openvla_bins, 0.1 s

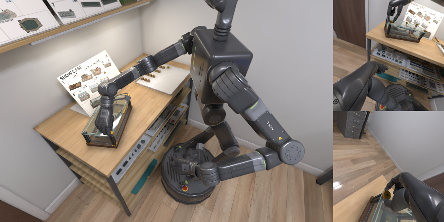R -286 111 849, -3 74 67, -11 66 -74, 9, tips 8 29 125, 21 62 125, 7 44 71, -10 42 63, -21 40 57. L 85 231 838, 13 -5 99, 98 -15 -14, 96, tips 15 12 123, 21 -106 124, 4 -106 125, -13 -107 122, -28 -104 102. Base. Camera 804, 1 -71 -70

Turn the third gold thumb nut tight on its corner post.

128 128 128 128 128 128 0 128 128 128 127 128 128 128 128 128 128 128 128 128 128 128 128 128 128 128 128 128 255 128 128 128 128 128 128 128 128 128 128 128 128 128 128 128 128 128 128
